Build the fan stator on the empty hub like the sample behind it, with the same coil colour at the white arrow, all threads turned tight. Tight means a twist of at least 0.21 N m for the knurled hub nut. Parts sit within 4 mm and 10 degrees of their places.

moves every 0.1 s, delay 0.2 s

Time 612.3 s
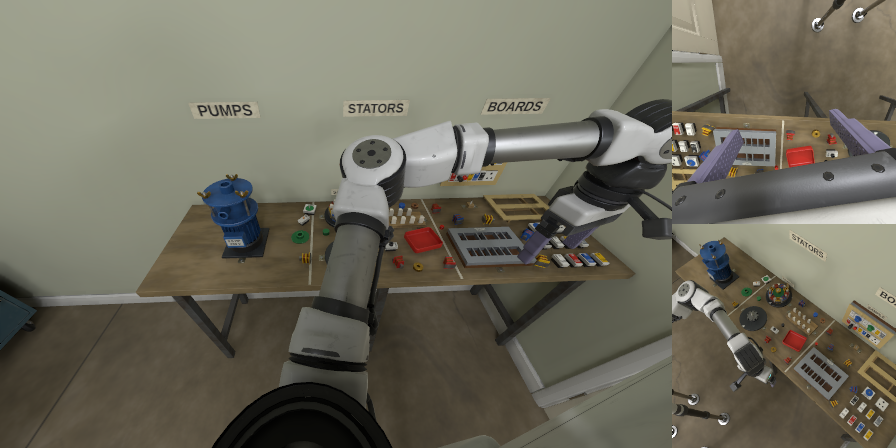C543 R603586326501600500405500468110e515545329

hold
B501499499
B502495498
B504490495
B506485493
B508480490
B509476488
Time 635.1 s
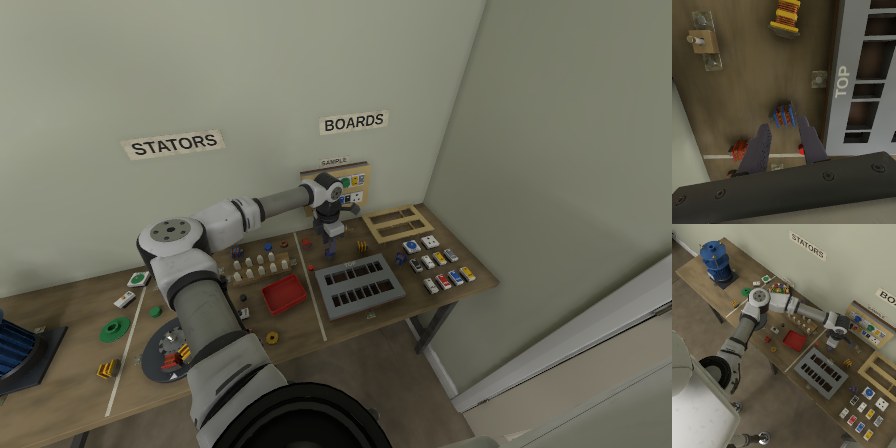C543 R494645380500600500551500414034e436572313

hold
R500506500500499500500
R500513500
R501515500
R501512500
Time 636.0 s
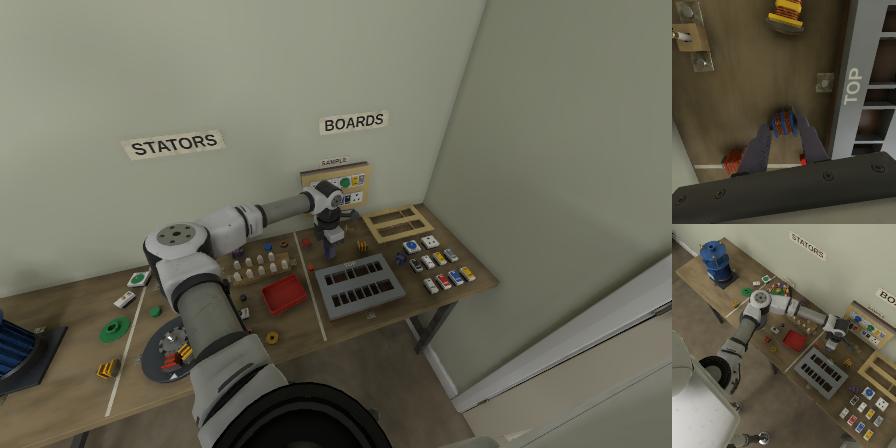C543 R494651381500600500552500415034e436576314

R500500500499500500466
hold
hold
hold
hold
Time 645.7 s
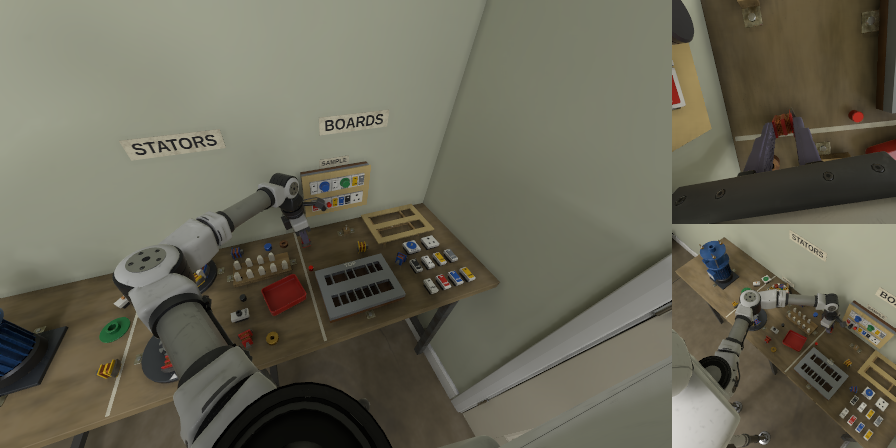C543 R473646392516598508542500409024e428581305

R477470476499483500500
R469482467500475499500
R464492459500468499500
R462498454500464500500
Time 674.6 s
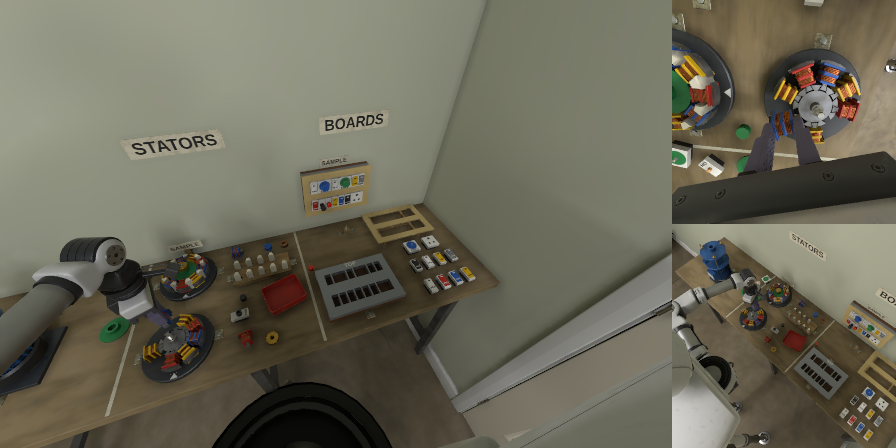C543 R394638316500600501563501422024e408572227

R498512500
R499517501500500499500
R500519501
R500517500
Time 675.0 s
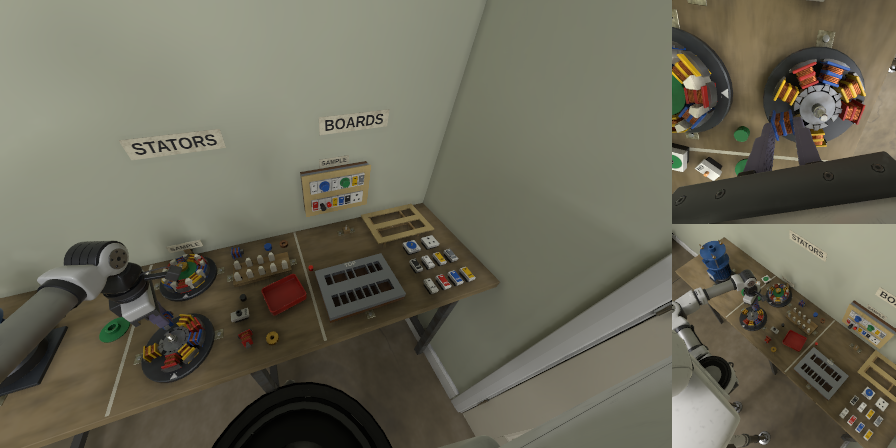C543 R394642316500600500563500422024e408574227

R500514500
R500508500
hold
hold
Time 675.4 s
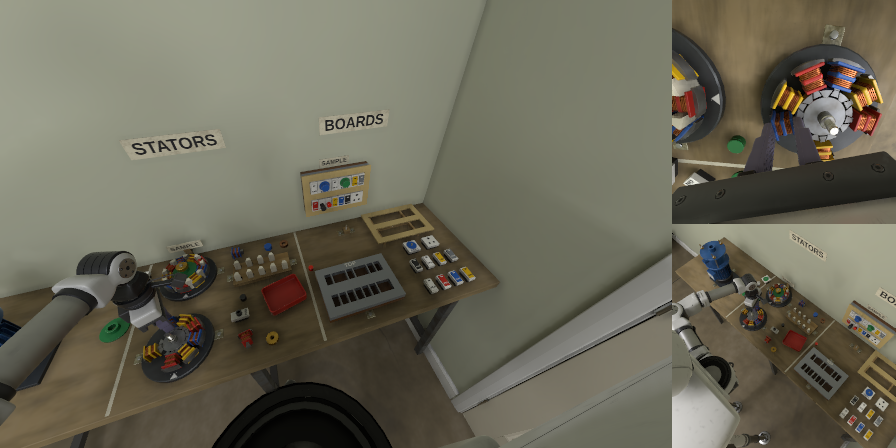C543 R394648316500600501563500422024e407577228

R500502500500500500510
hold
hold
hold
R500497500
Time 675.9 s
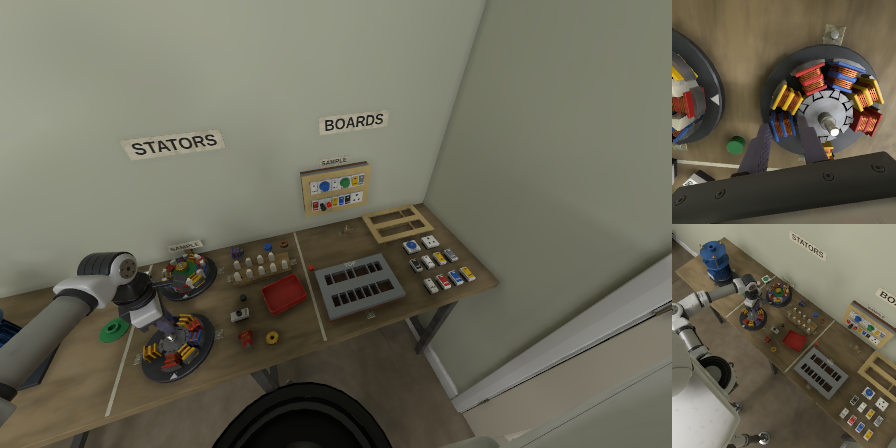C543 R394648316501600501563500422034e407577228

R500491500
R501482499
R504473499
R512471499500501500500e501489497
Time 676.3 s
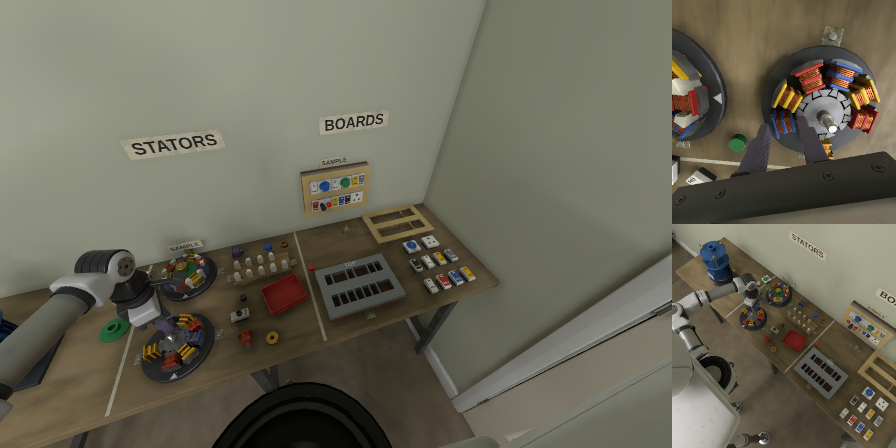C543 R394645316501600501563500422034e407576228

R523476497499502500500
R535486495500503500500
R545497494500505500500
R551505494500505500500
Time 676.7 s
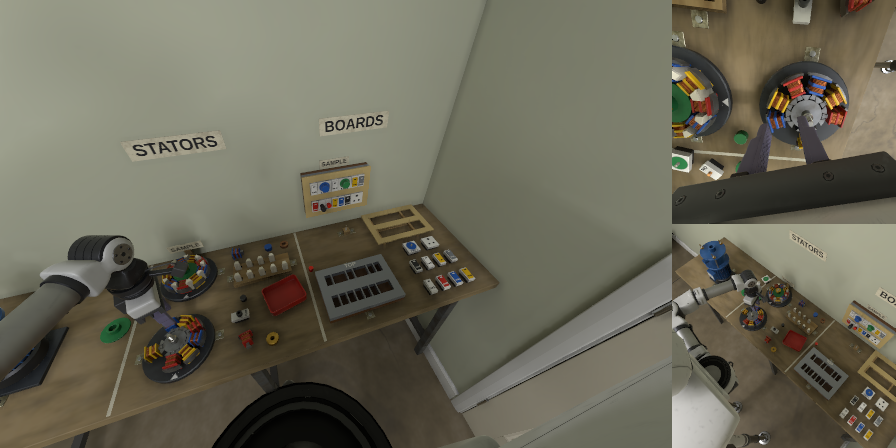C543 R404635315500600500561500421034e408571225

R554508493500505500500
R554509493500505499500
R552510493499505499500
R546512494499505500500
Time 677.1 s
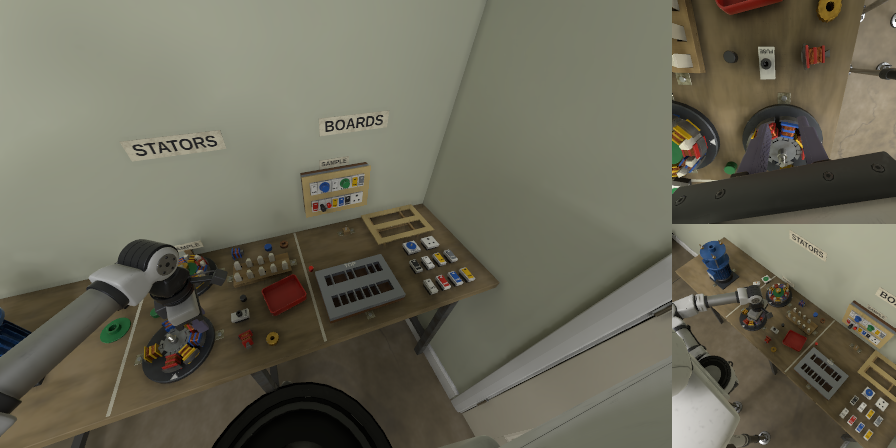C543 R424637313499600500555501417034e409571224

R536514496500504500500
R523514497
R512512498500501499500
R505507500
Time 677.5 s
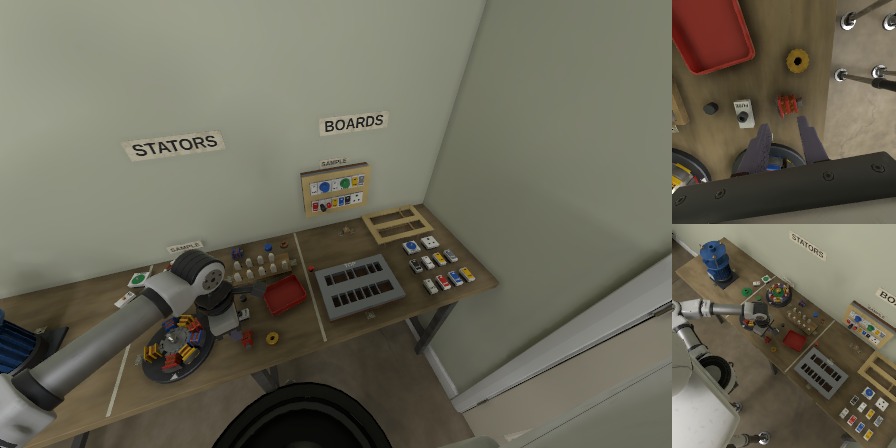C543 R442643310499600500550500413034e408572228

R501503500
hold
hold
hold
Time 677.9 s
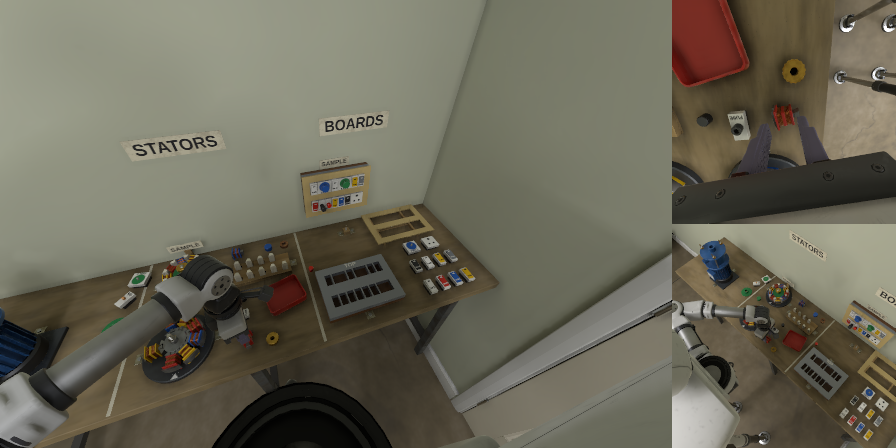C543 R444646310500600500549500413034e407574229

R499507500
R499514500
R500516500
R500513500
R500507500
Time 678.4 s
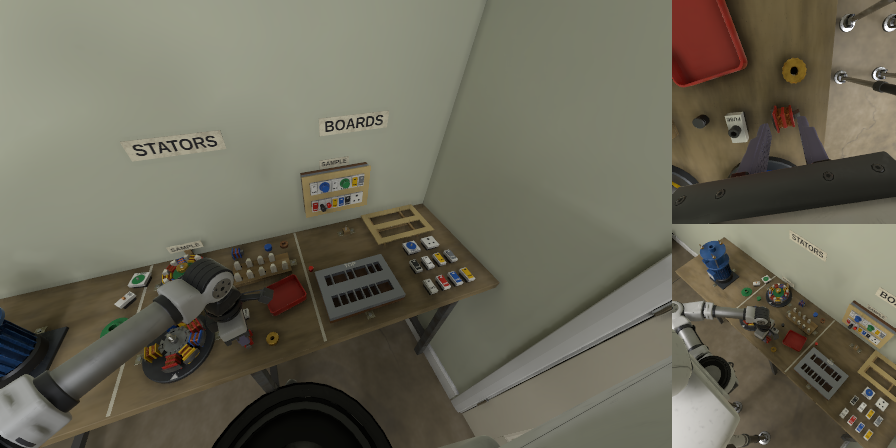C543 R444649310500600500549500413034e407576229

R500502500
hold
hold
R500500500500500500466
hold
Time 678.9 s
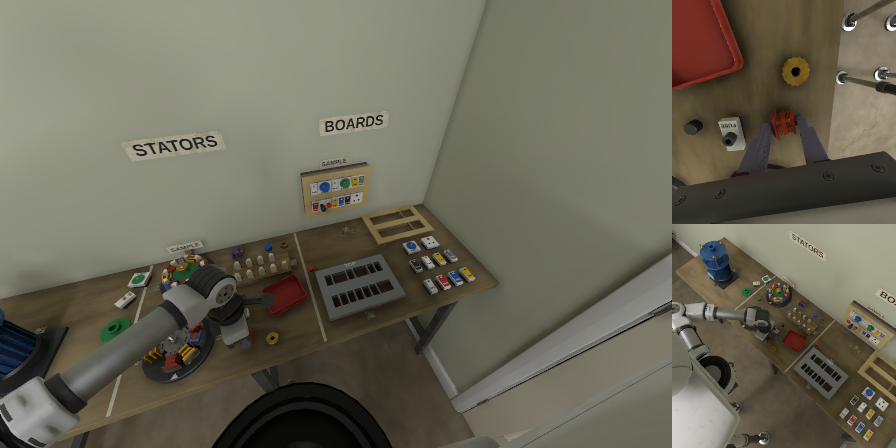C543 R444652310500600500549500413034e407578229

hold
hold
hold
hold
R500497500
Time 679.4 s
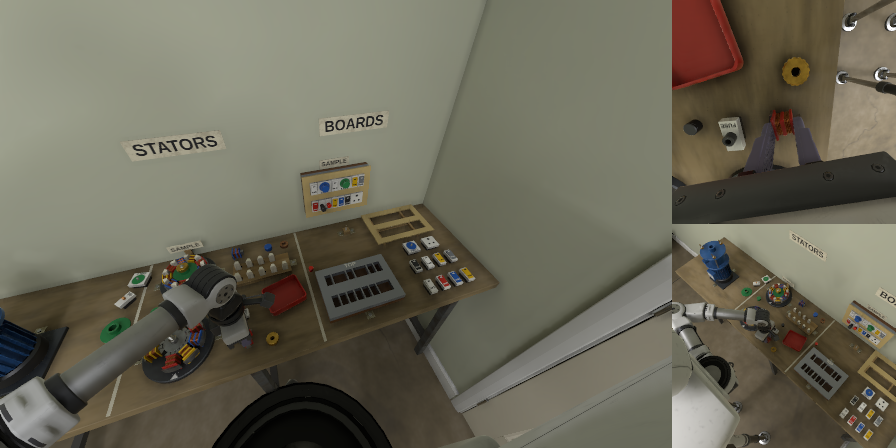C543 R443652310500600500549500413024e407578229

R500490500
R500479500e501492498
R499468500500499500500e501487495
R493463500500497500500e502483492
R485463500500493500500
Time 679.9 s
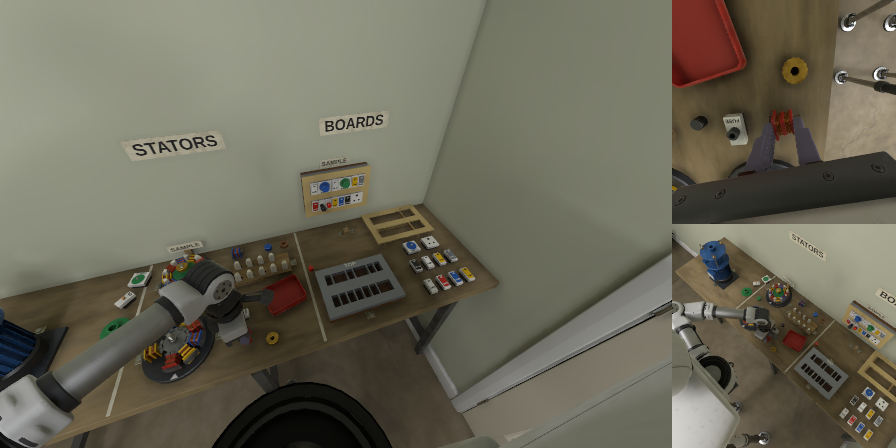C543 R444647310500600500549500413024e407575229

R473471500500488500500
R461482500500482500500
R451491500500478500500
R446496499500475500500
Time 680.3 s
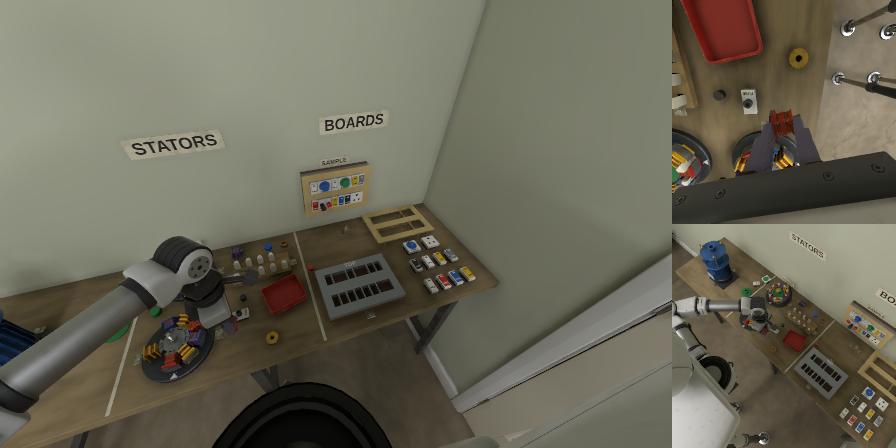C543 R437632310500600500558500419024e409568224

R444499499500474501500
R442500499500474501500
R446502500500475501500
R452507500500478501500
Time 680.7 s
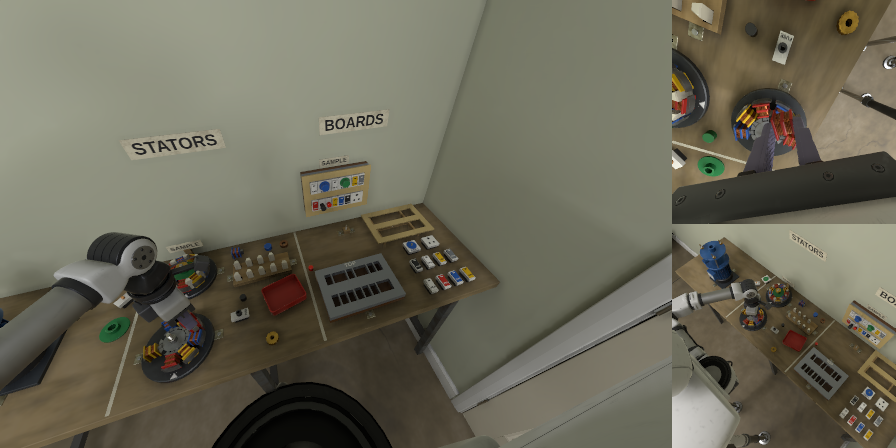C543 R411629310500600500586500449024e410566219

R462511500500483501500
R474515499500488501500
R485516500500493501500
R494513501
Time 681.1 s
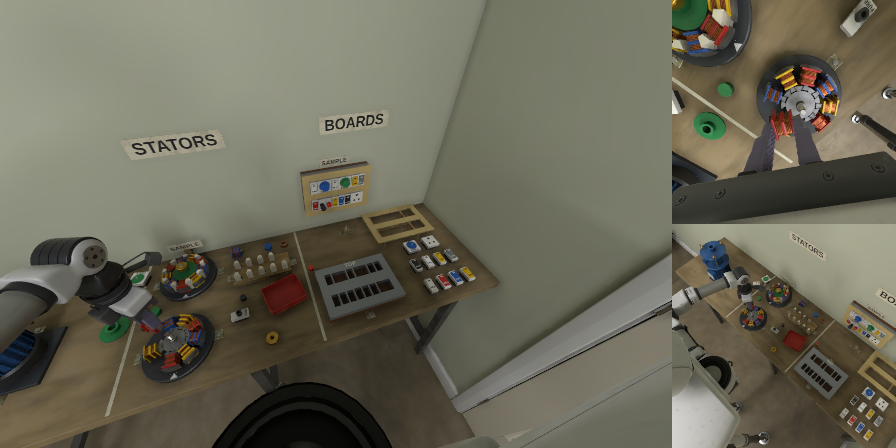C543 R393632309500600500597500475024e410567221

R500509500
R501504500
hold
hold
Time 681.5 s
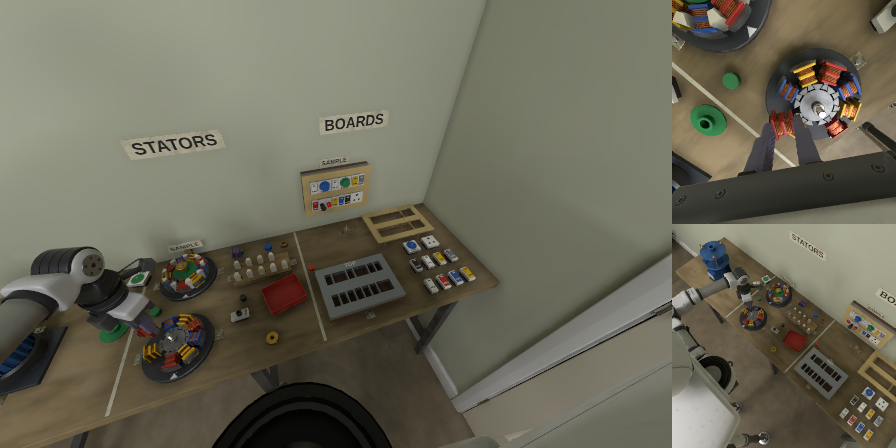C543 R389637309500600500598500481024e409570221

R500505500
R501512499
R501517499
R500519499e499514501
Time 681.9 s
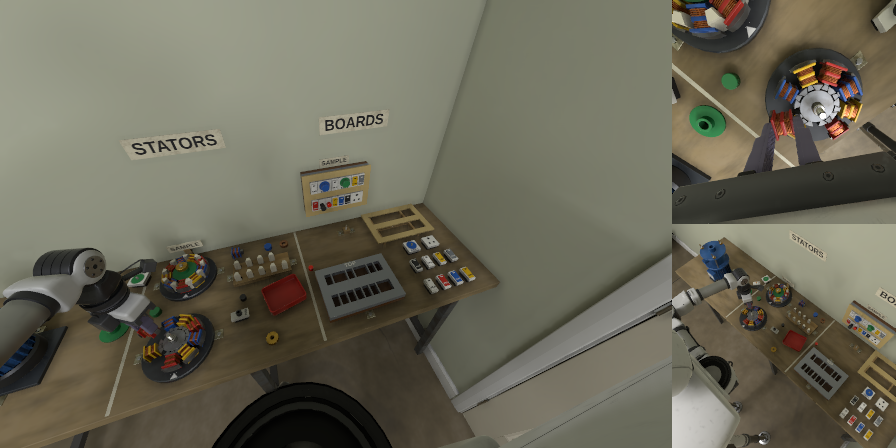C543 R389639309499600500598501481024e409572221

R500517500
R500514500
R500508500
R500502500
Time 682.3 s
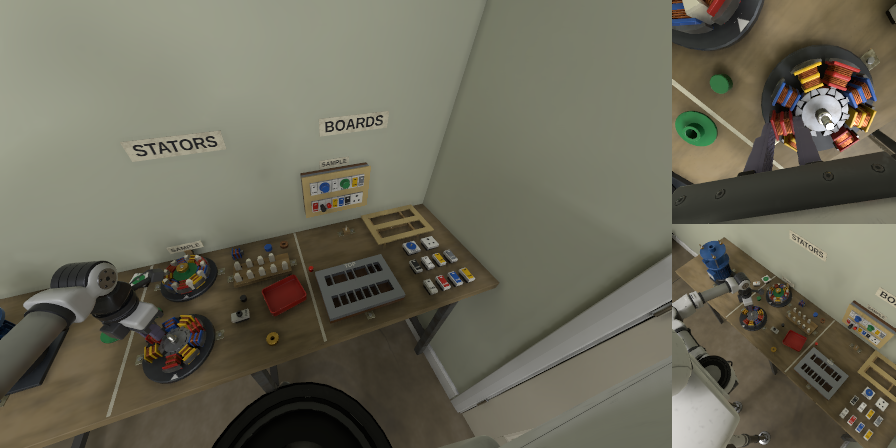C543 R390648309500600500598500481024e409578222

hold
hold
R500502500500500500510
hold
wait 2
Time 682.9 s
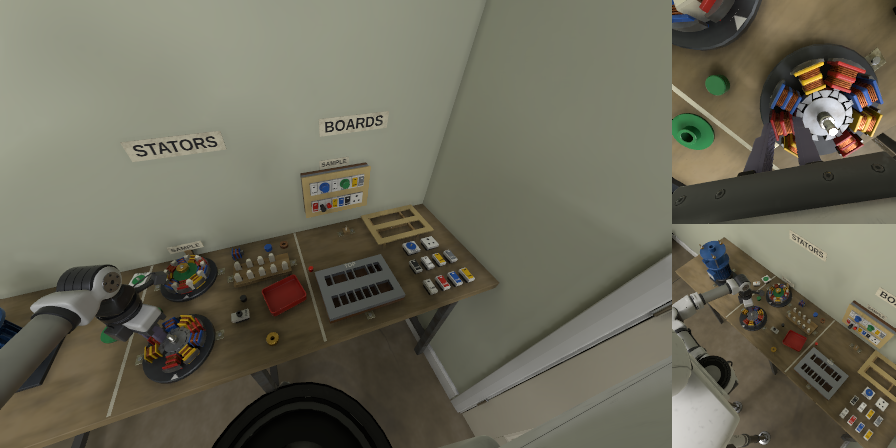C543 R389649309499600500598501481024e409578222

hold
hold
R500497500
R500490501
R501482504500504501500
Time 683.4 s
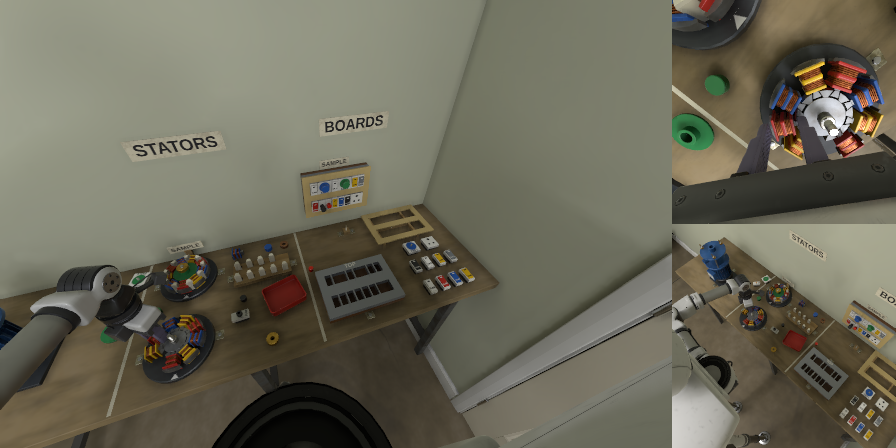C543 R390649309499600500598501481034e409578222

R503476509499511500500
R507477518498520500500
R510482528498531501500
R514490537498541501500
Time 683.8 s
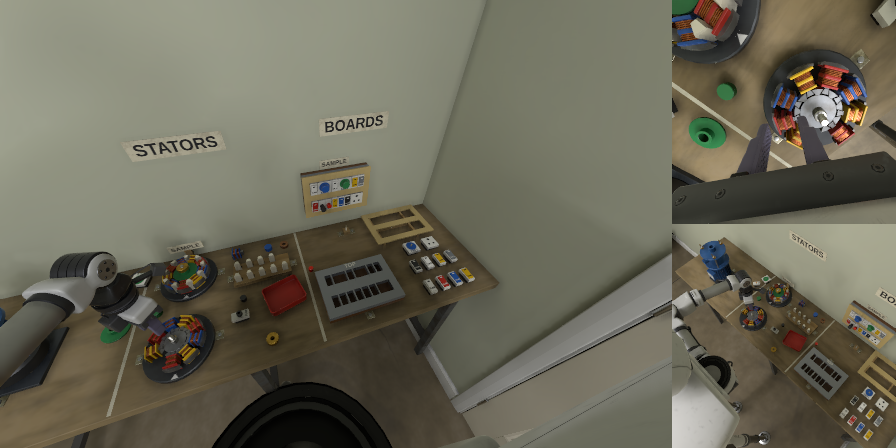C543 R390641312499600499595501470034e409574223

R516498543498548501500
R517502546498551502500
R517503548498552503500
R517503548499553504500
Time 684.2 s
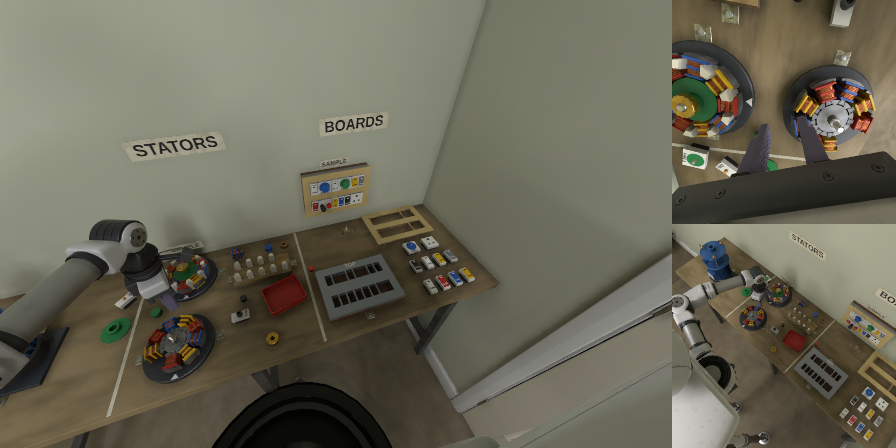C543 R398638331495600498550500413034e406571243

R517504548500553504500
R517504548500553503500
R518503549501553503500e506507536
R518503549502552503500e507511533
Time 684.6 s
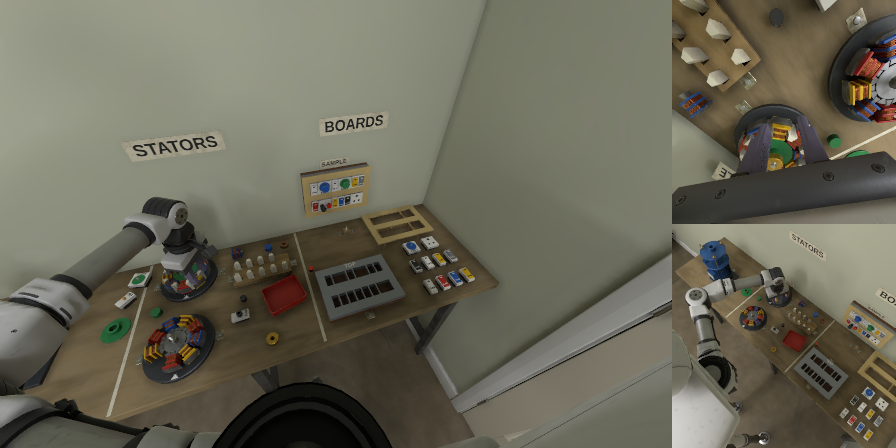C543 R404639350490599502482500402034e406571257

R518505548502550503500e509509534
R516507542502545502500e509508529
R513510534502536501500
R509511524502525501500
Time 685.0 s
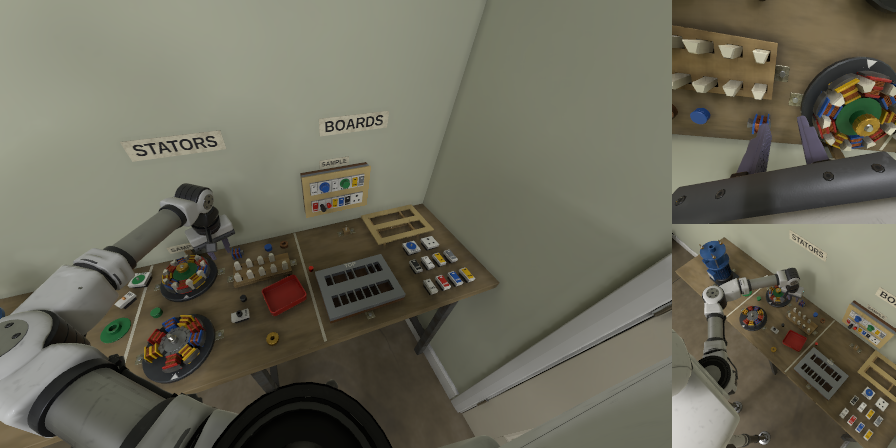C543 R412641373492599513415500448034e410575276

R505510514502514501500
R502507506501506500500
hold
R499501500
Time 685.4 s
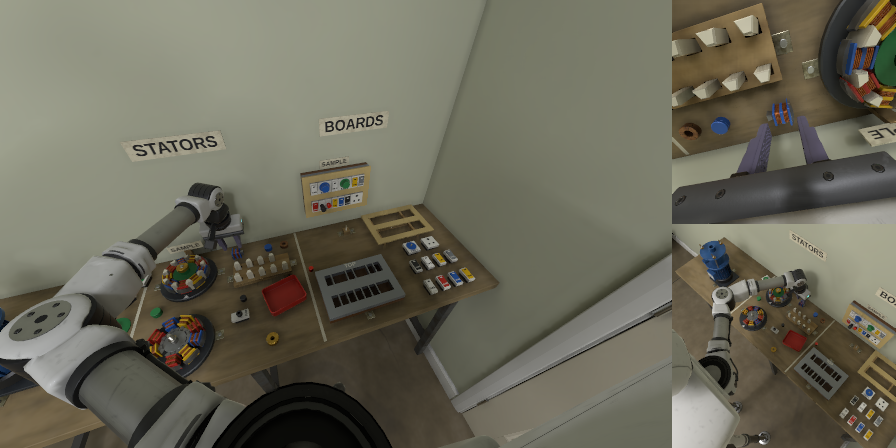C543 R415645380495599516404500471034e412579281

hold
hold
hold
R501506501
R501512502
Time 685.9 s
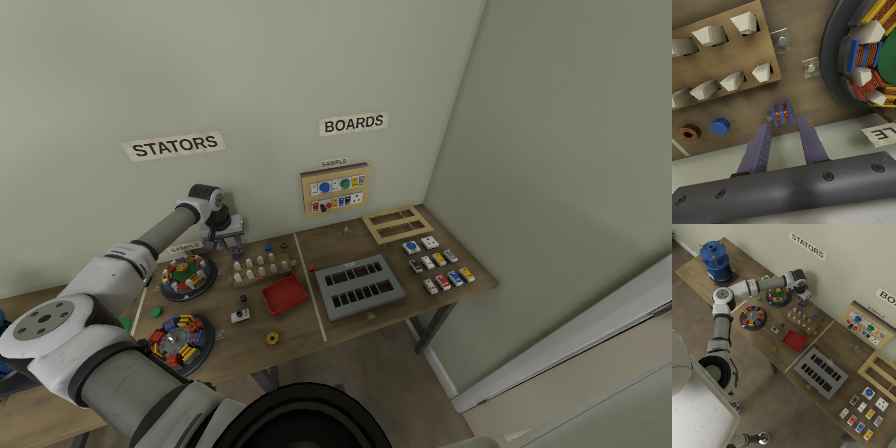C543 R415646380495599516404500471034e412579281

R501514503
R500512502
R500507501
hold
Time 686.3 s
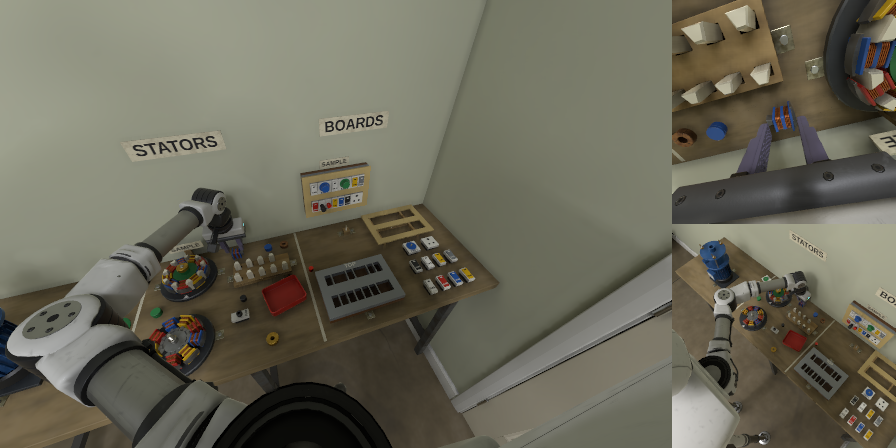C543 R415650381495599516404500471034e413581282

hold
R500500500500500500466
hold
hold
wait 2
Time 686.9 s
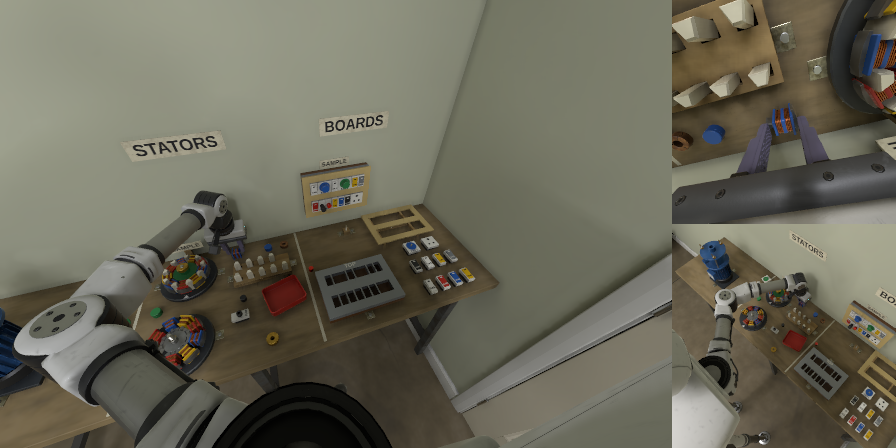C543 R415652381495599517404500471027e413582282

hold
R500499500
R500494499
R501485498
R501474494
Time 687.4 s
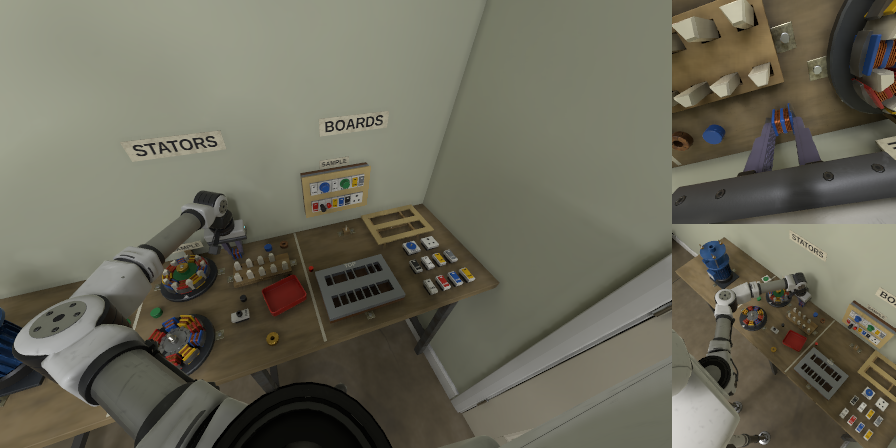C543 R415651381495599516404500471024e413582282

R501465490500498500500
R498464480500495500500
R495469471500492500500
R491479459500488500500
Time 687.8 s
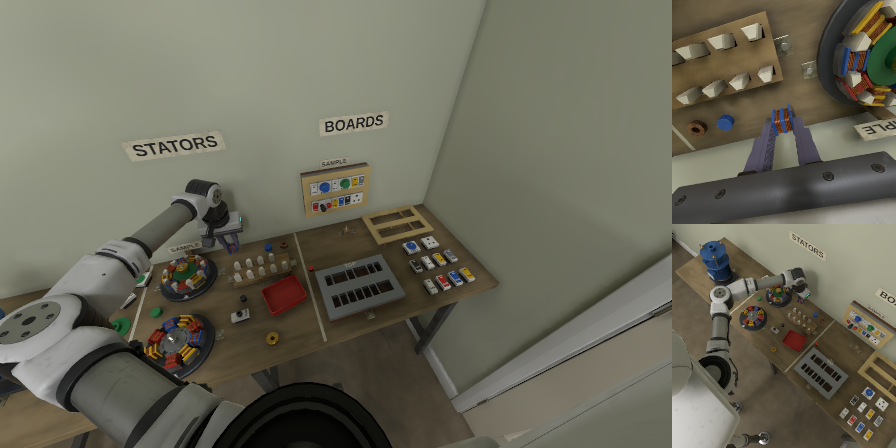C543 R415639378494598517405500469024e412576279

R489489451500485499500
R487495445500483499500e491495450
R486497443499482500500e494497448
R486498442499482500500
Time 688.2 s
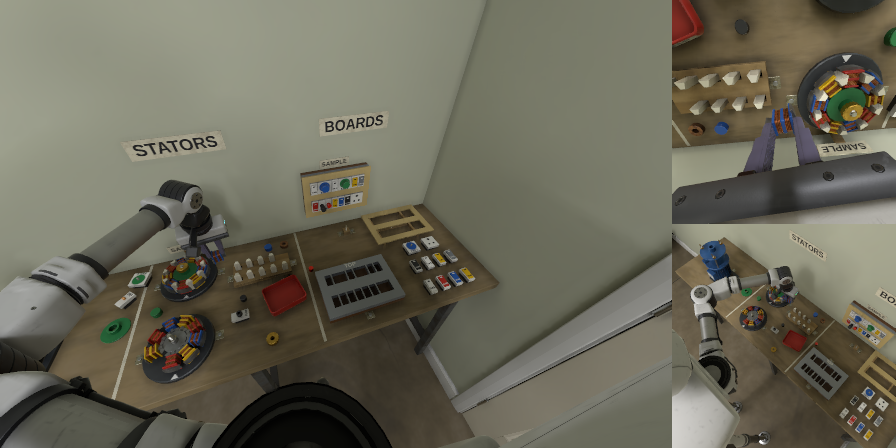C543 R411631359492598516413500451024e407570263

R486499442500482500500
R486499442500481499500
R486499442500481499500
R486499442500482500500
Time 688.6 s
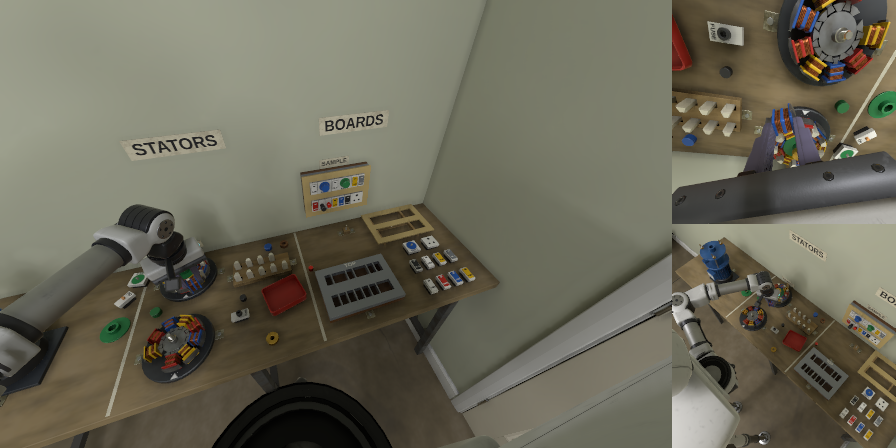C543 R406630333487598513429500429024e406567239

R486499443500482500500
R487502448499483500500
R489507455499486500500e515503461
R493512467500490500500
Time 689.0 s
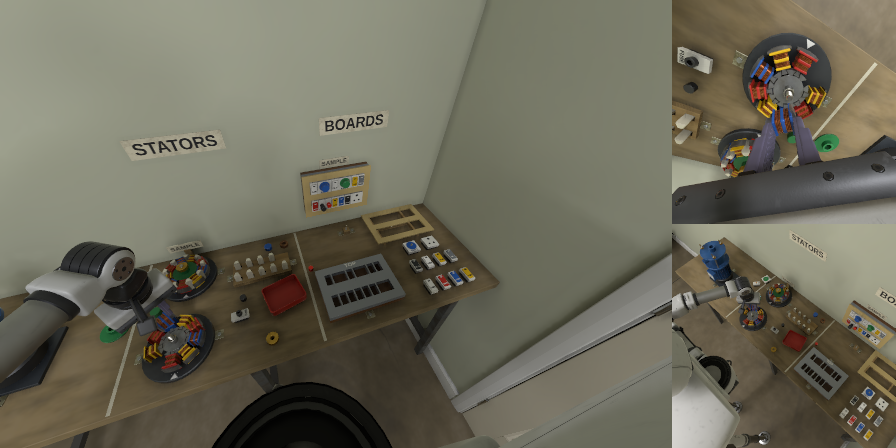C543 R400630308485598509452501413024e412565216

R495516479500493500500
R497515489
R499511497
R500506500
